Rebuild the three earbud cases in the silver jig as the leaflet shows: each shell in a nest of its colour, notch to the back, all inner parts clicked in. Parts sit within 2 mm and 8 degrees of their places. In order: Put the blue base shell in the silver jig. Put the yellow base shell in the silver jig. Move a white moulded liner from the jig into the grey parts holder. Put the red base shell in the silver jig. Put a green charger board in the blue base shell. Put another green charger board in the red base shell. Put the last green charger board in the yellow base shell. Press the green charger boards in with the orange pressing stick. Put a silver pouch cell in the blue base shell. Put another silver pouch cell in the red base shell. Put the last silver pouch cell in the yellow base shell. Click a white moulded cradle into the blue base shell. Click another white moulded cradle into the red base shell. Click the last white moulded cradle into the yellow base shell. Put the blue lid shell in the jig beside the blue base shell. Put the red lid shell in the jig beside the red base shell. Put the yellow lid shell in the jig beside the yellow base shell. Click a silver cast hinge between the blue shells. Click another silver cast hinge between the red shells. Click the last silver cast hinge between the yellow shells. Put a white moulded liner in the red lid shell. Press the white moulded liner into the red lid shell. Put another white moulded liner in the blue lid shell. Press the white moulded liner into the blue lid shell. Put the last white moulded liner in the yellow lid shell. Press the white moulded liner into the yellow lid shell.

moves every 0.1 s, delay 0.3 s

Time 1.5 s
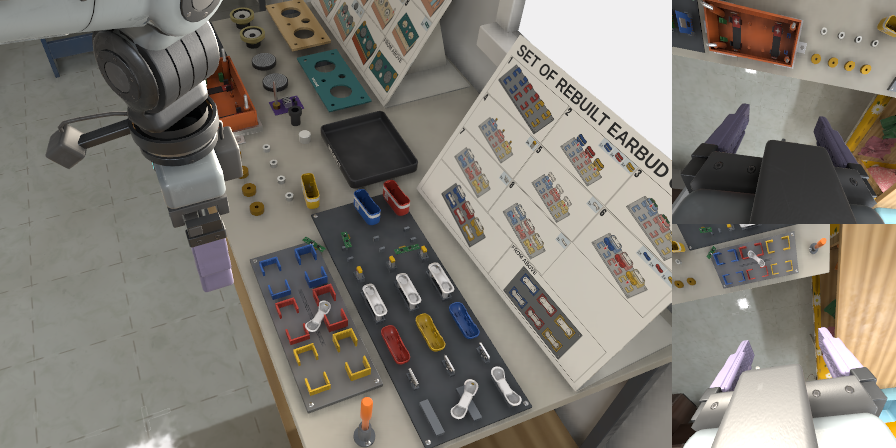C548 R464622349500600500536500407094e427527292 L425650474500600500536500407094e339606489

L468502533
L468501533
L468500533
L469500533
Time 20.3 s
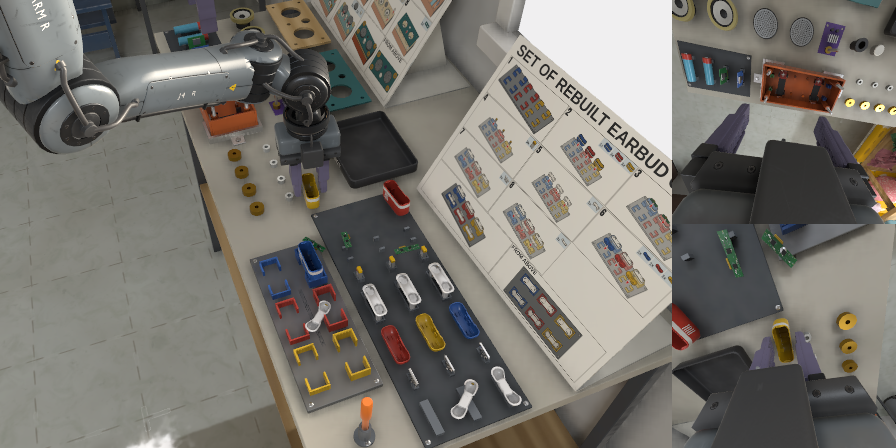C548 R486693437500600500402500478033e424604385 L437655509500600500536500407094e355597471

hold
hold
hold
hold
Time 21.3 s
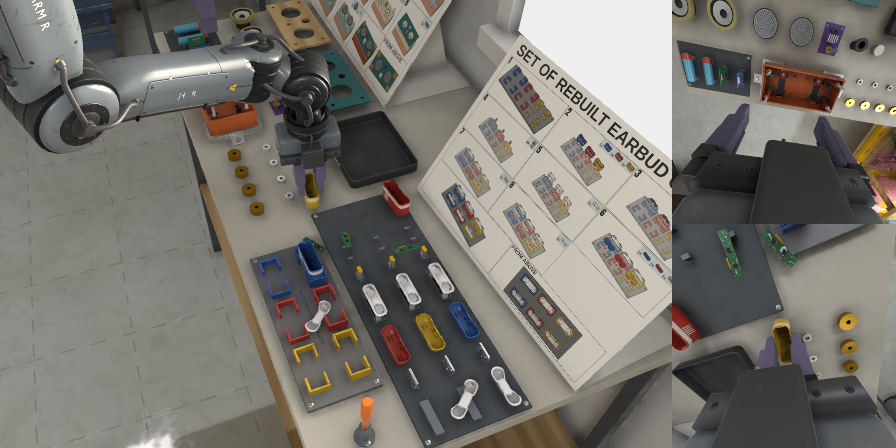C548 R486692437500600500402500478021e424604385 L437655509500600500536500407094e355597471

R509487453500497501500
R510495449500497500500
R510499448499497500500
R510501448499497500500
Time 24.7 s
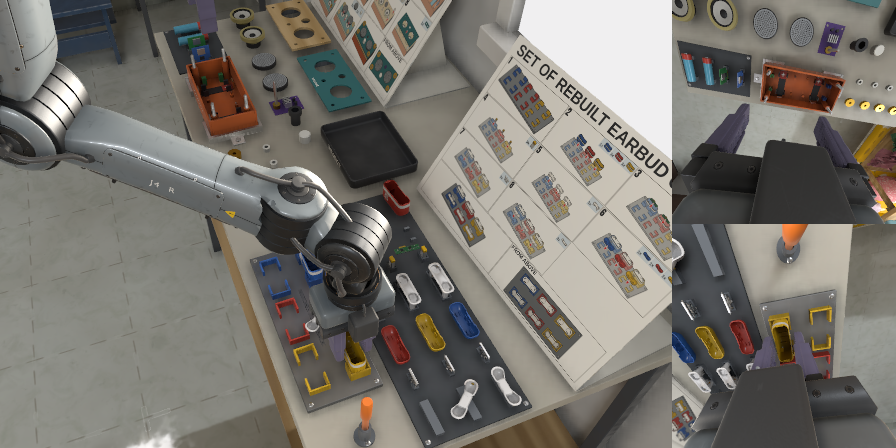C548 R501689360500600499408500462029e418604378 L437655509500600500536500407094e355597471

R491495509499468509500
R490498508500469510500
R491499508501469510500
R491500508502468510500
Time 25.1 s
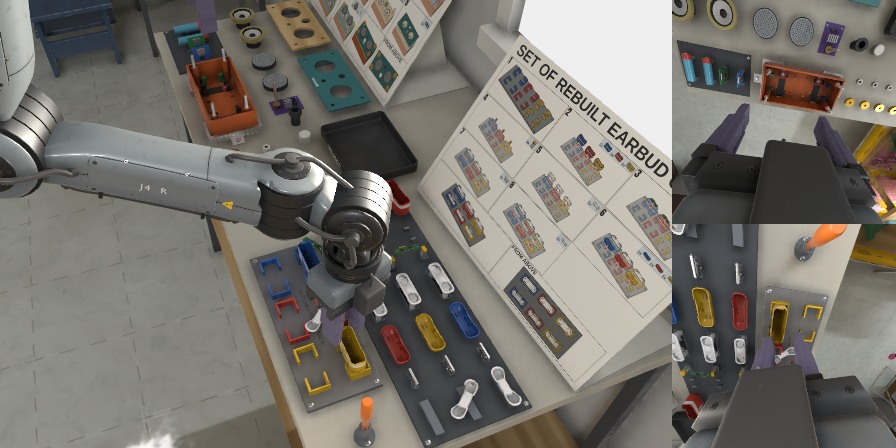C548 R498681362492600494428490431029e415604366 L437655509500600500536500407094e355597470

R491500508503469511500
R491501508503470512500
R491502509504470512500
R490503509505470512500
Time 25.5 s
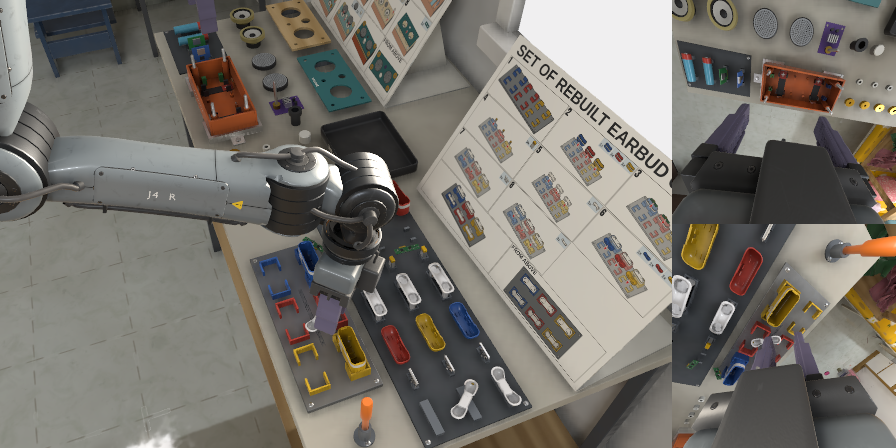C548 R494681366482598488472483406029e417604360 L437655509500600500536500407094e355597471

R491505508506471512500
R492509507505475511500
R494511506504480509500
R496513503503487506500
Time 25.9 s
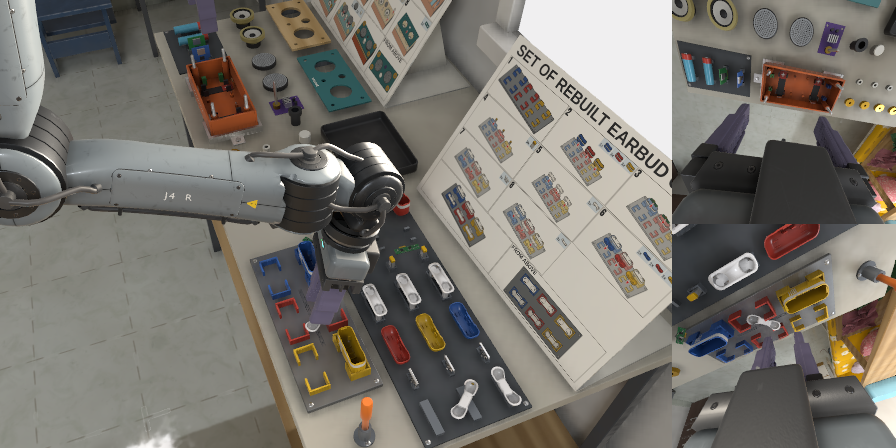C548 R490682369471594482521488403029e421604360 L437655509500600500536500407094e355597471

R498514501502494503500
R499509501
R500503501
hold
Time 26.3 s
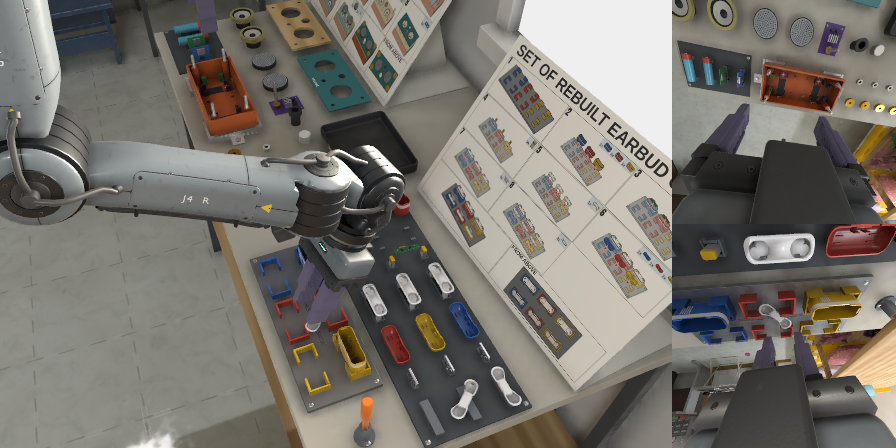C548 R487687372465591478551499414029e425605360 L437655509500600500536500407094e355597471

R500500500500500500500
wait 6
R500501499
R500502499
R500503500
R500504500
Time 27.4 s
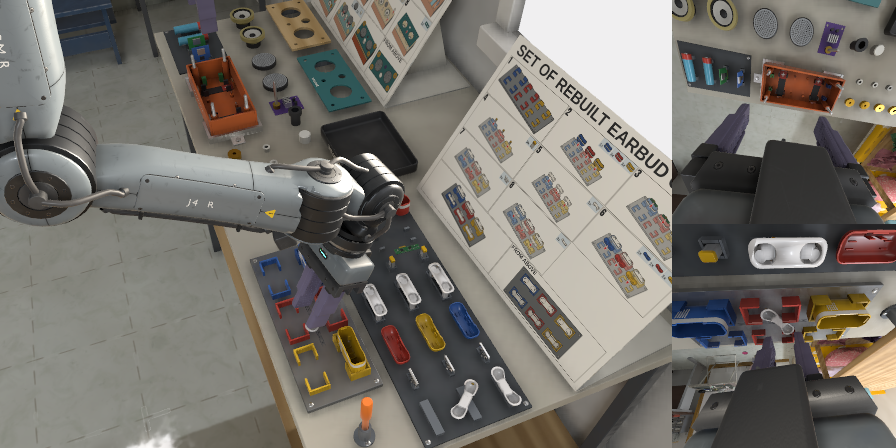C548 R487689372464591478552500415029e426605360 L437655509500600500536500407094e355597471

R500504500
R500504500
R500505500
R500505500
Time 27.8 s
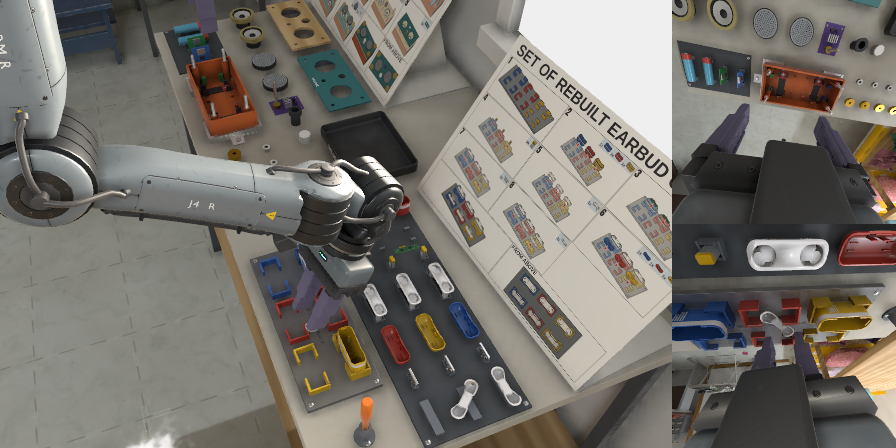C548 R487690372464591478552500415029e427605360 L437655509500600500536500407094e355597471

R500504500
R500504500
hold
hold
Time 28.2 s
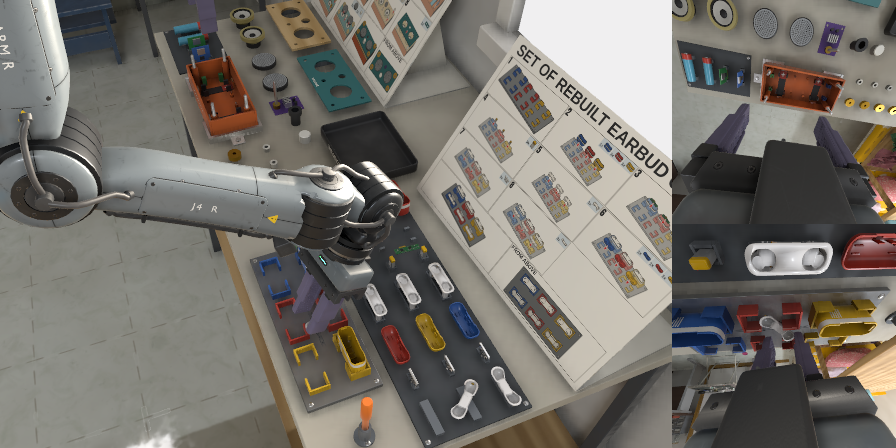C548 R486692372464591478552500415029e428605360 L437655509500600500536500407094e355597471

hold
R500500500500500500484
hold
hold
hold
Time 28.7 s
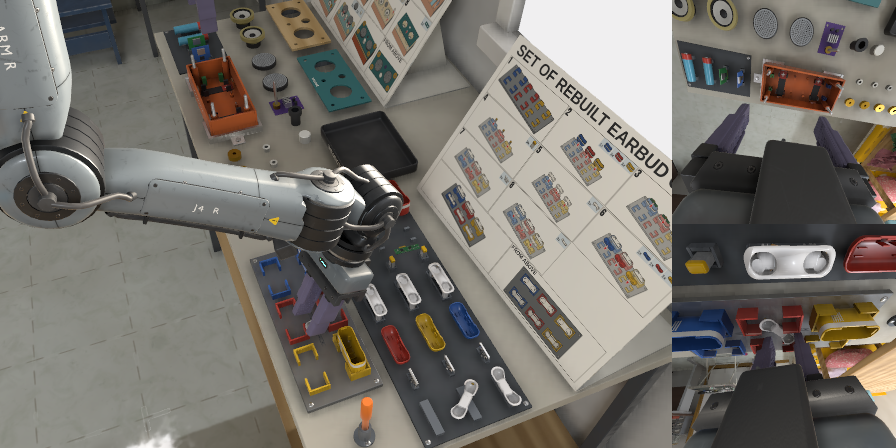C548 R486693372464591478552500415029e428606360 L437655509500600500536500407094e355597471

hold
hold
hold
hold
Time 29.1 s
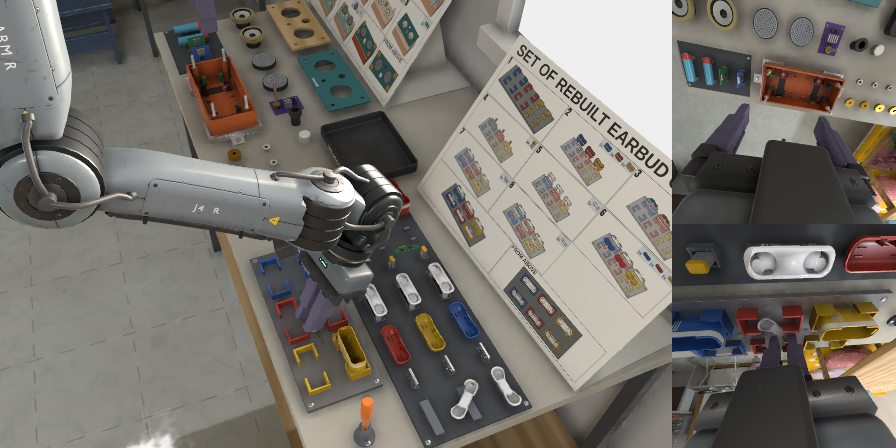C548 R486693372464591478552500415013e428605360 L437655509500600500536500407094e355597471

hold
hold
R500492500500500500523
R500485500
R500489500
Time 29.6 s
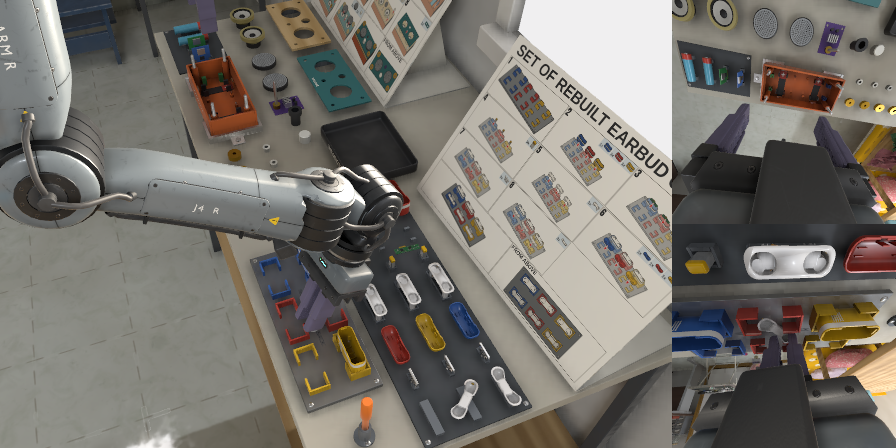C548 R486693372464591478552500415013e428606360 L437655509500600500536500407094e355597471

hold
hold
hold
hold
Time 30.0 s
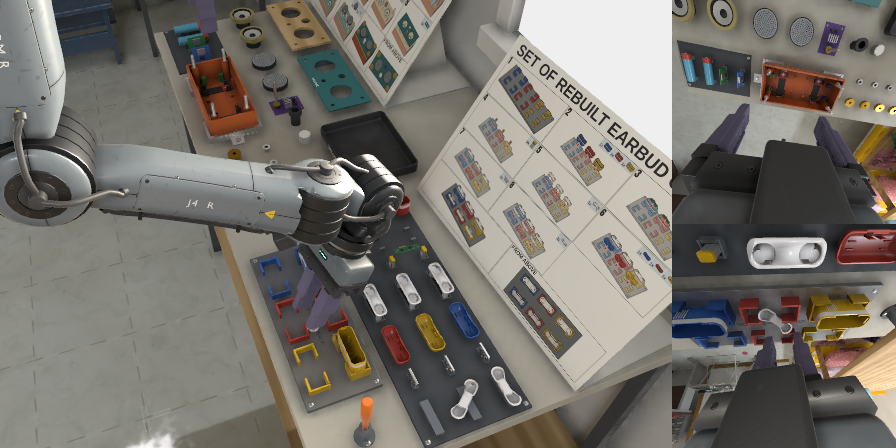C548 R487689372464591478552500415034e427605360 L437655509500600500536500407094e355597471

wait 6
R501496500504500493489
R502493500509500486500
R500494500513500480500
R502496501515500474500e453486491
R504497501516500472500e453482488
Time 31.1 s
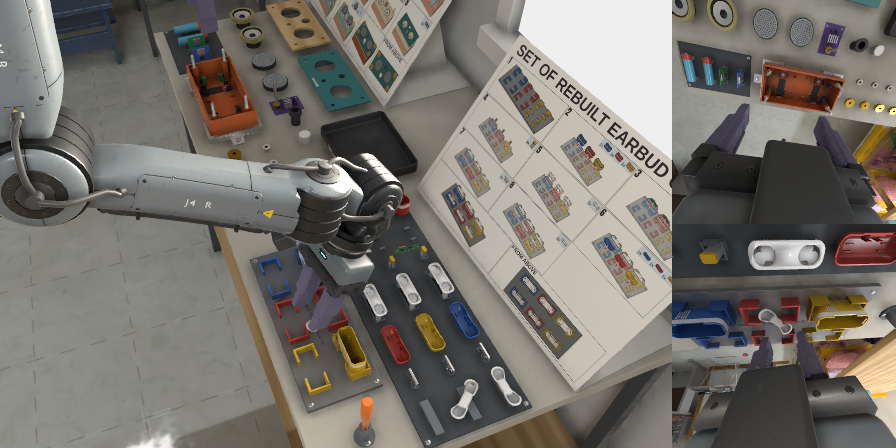C548 R487688372468593480552500415036e424605360 L437655509500600500536500407094e355597471

R504498500517500472500e457480491
R504500501518500471500
R503501501517500471500
R503501500516500473500
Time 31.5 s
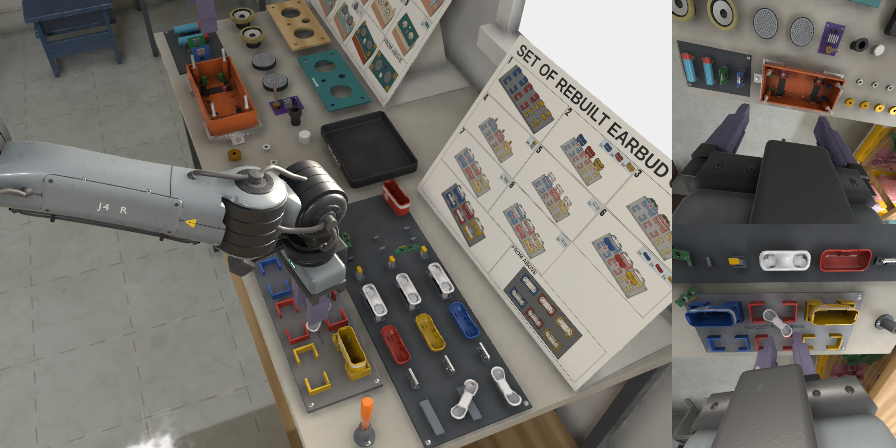C548 R488686372503600501552500415025e405599356 L437655509500600500536500407094e355597471

R503503501515500475500
R503506501512500480500
R502508500509500486500
R501505500505500493500
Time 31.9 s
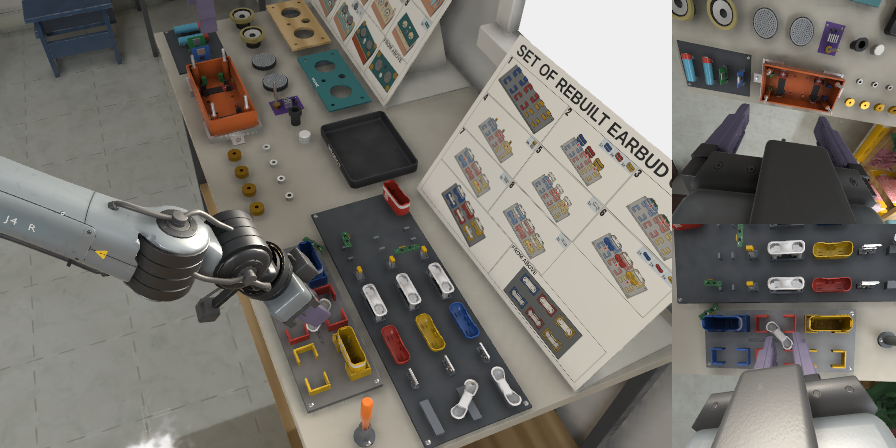C548 R489686372543587526552500415025e391591354 L437655509500600500536500407094e355597470

hold
hold
hold
hold
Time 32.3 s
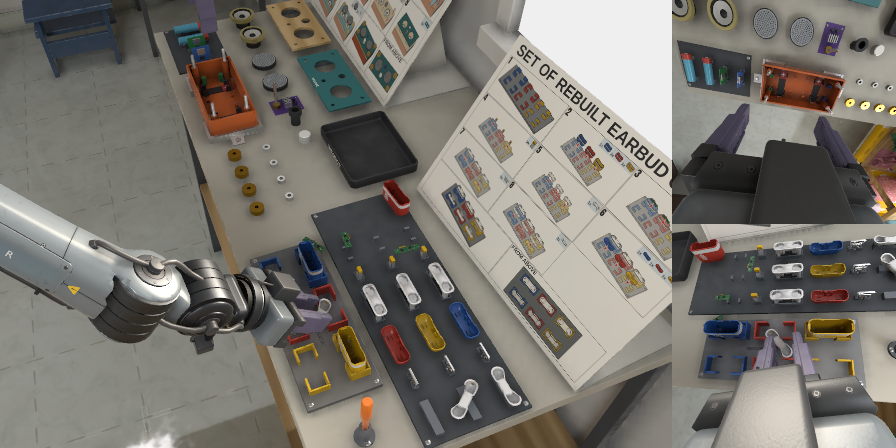C548 R490689372560571537552500415025e391591353 L437655509500600500536500407094e355597471

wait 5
R500501500
R500503500
R501505500
R501506500
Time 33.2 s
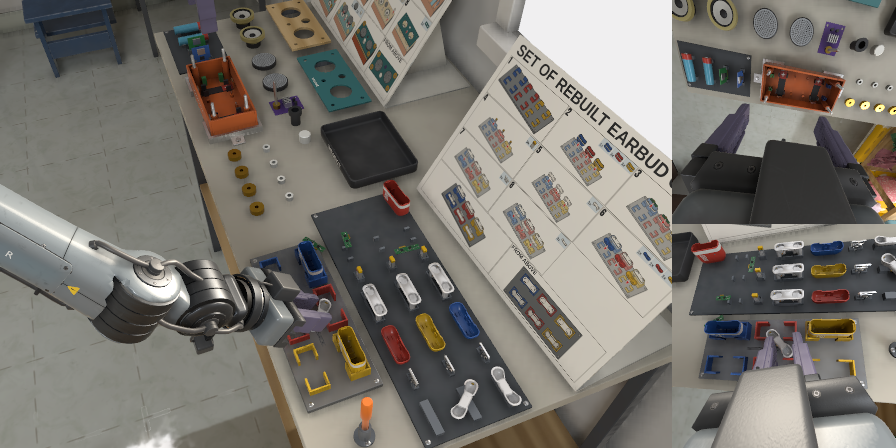C548 R490689373560571537552501415025e391591353 L437655509500600500536500407094e355597471

R500506500
R499505500
R500505500
R500505500500500499500
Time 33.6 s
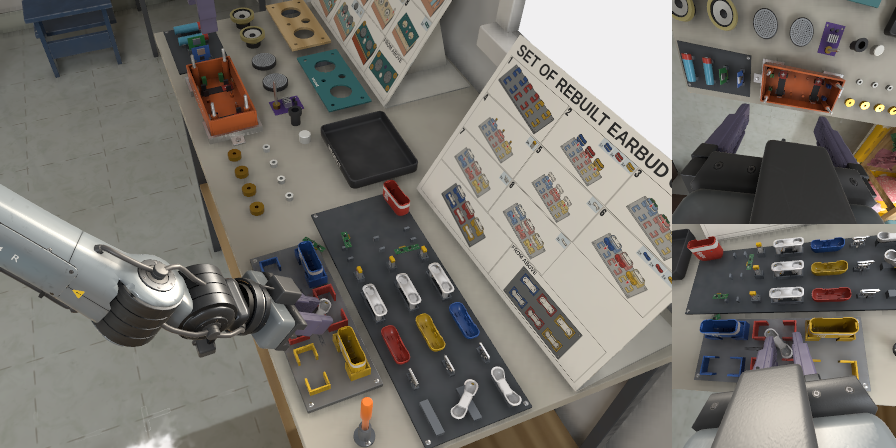C548 R491691373560571537552500415025e392592353 L437655509500600500536500407094e355597471

R501504500
R500502500
hold
hold
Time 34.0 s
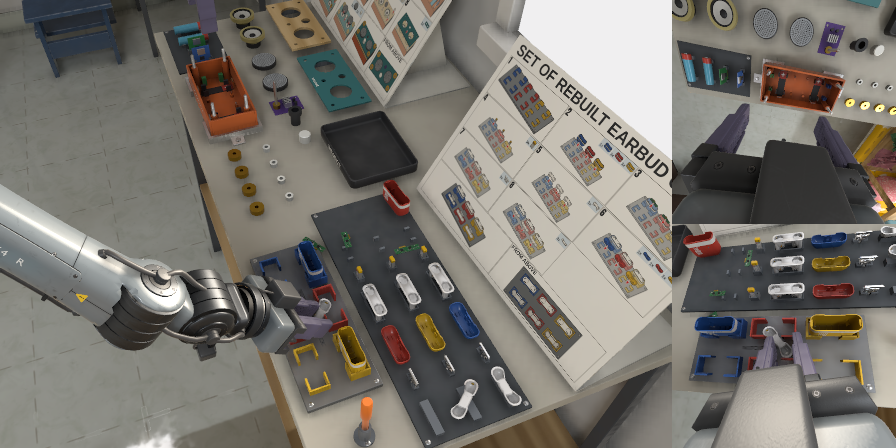C548 R490693373561570537552500415025e393593353 L437655509500600500536500407094e355597471

hold
R500500500500500500487
hold
hold
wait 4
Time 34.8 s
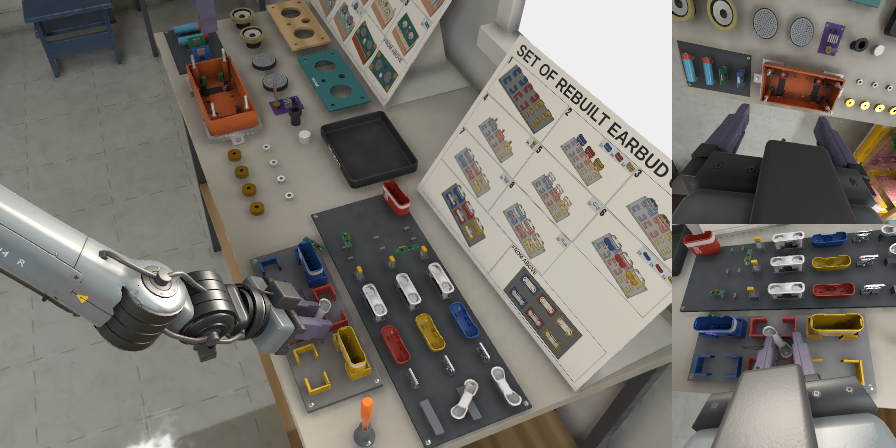C548 R491694373561570537552500415025e394593353 L437655509500600500536500407094e355597471

hold
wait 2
R502489500
R503477503499501500500
R505472516499502499500e484493516
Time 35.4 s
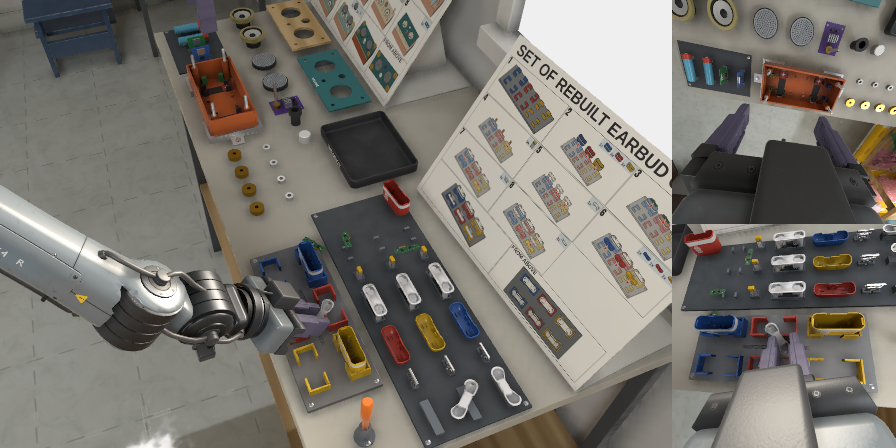C548 R490694373560570537552500415017e394593353 L437655509500600500536500407094e355597471

R507473530499503498500e485494528
R510483543499504498500e491497527
R512494549498505497500e498501516
R512498550498505496500e504505508
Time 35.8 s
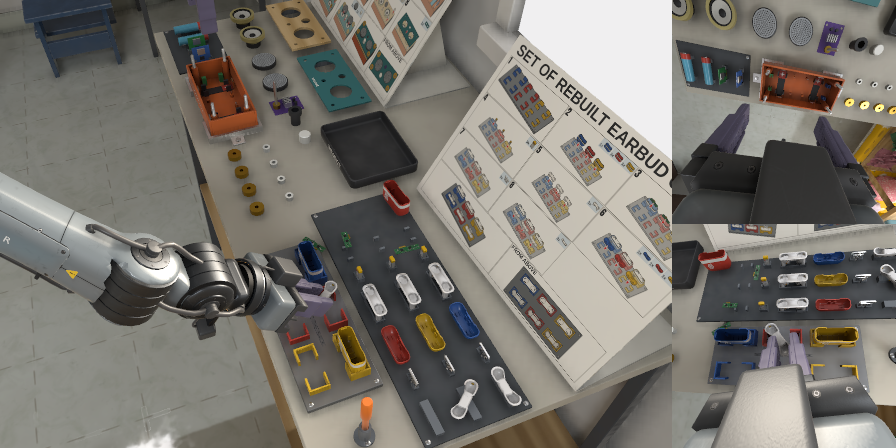C548 R492684378562570535551499414017e389591356 L437655509500600500536500407094e355597471

R511499551498505497500e509507506
R511500551498505497500e513509513
R512501549498505497500e517511516
R510504543499504497500e520513512
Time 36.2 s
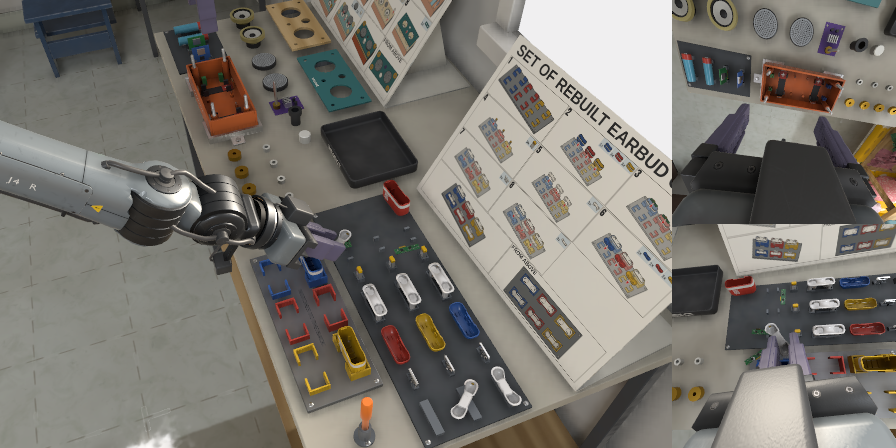C548 R497681399567568529544495410017e388591364 L437655509500600500536500407094e355597471

R508508535499503498500e522513508
R505511523499503499500e521511505
R503514514
R501517506
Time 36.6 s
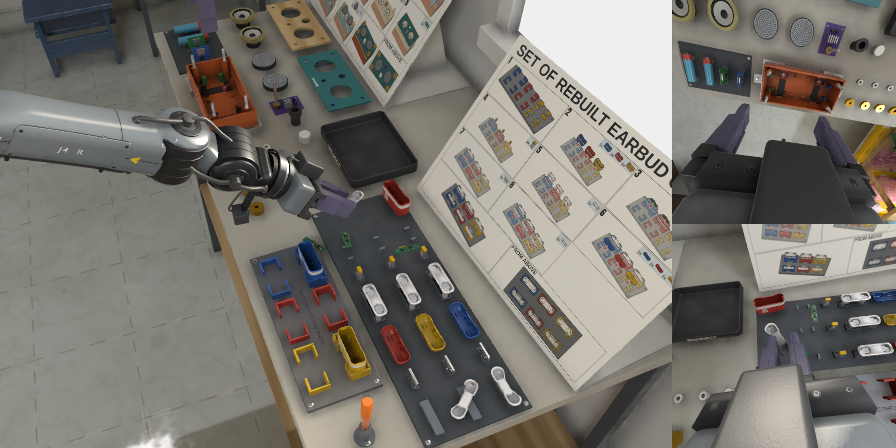C548 R501682420572566523538491408017e395596370 L437655509500600500536500407094e355597471

R500516503500500500500
R500509501
R500503500
hold
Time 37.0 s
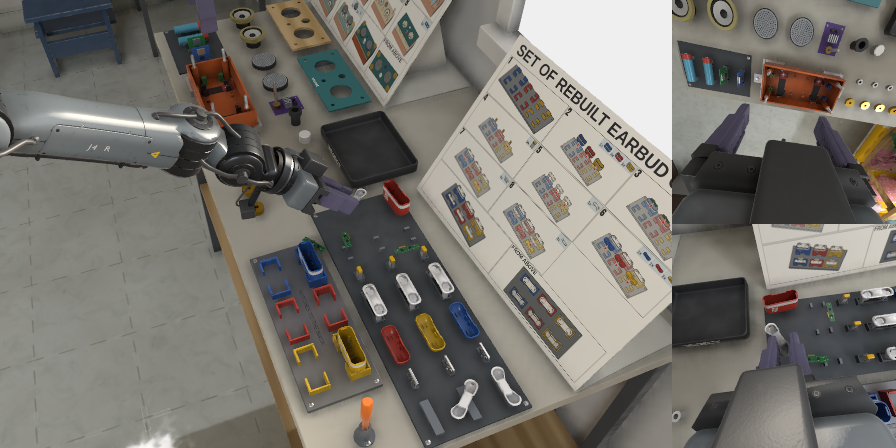C548 R502689425573565521536490407017e402599373 L437655509500600500536500407094e355597471

hold
R500504500
R500507500
R500508500
R499508500500500500510
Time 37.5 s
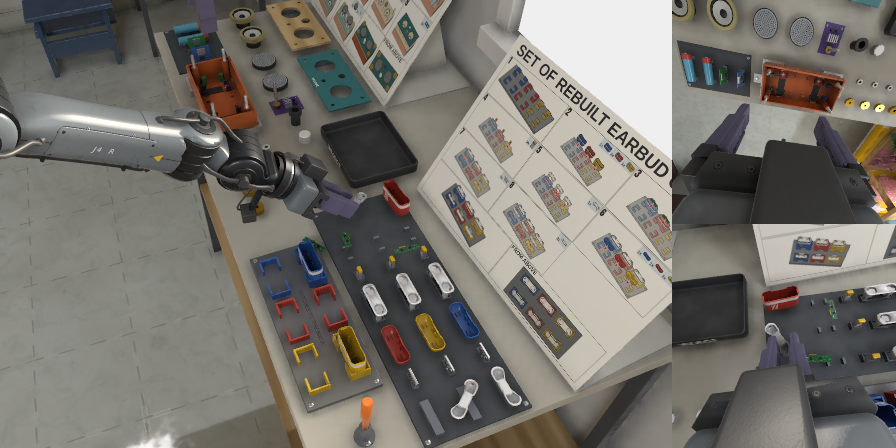C548 R502690425573565521536490407017e404600373 L437655509500600500536500407094e355597471

R499505500500500500508
hold
hold
hold
